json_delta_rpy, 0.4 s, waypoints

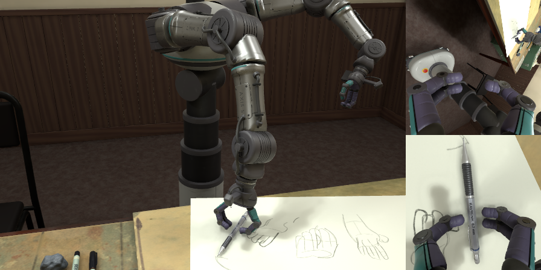R 331 -388 16, -6 -25 -97, -99 -8 9, 19, tips 0 -16 84, 8 14 85, -8 14 85. L 390 111 140, -17 -69 -71, -12 -70 71, 24, tips 0 18 84, 8 -17 85, -8 -17 85. Camera 602 -916 484, -50 76 -41, 84 55 0

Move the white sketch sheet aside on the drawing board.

{"right": {"position": {"x": 0.2, "y": 0.0, "z": -5.3}, "rotation": {"roll": 0.0, "pitch": -0.1, "yaw": 0.0}, "grip": 0.14, "thumb": {"thumb_x": 0.0, "thumb_y": 4.7, "thumb_z": 0.0}, "index": {"index_x": 0.0, "index_y": -4.5, "index_z": 0.0}, "middle": {"middle_x": 0.0, "middle_y": -4.3, "middle_z": -0.3}}, "left": {"thumb": {"thumb_x": 0.0, "thumb_y": 0.5, "thumb_z": -0.1}, "index": {"index_x": 0.0, "index_y": -0.2, "index_z": 0.1}, "middle": {"middle_x": 0.0, "middle_y": -0.2, "middle_z": 0.1}}}
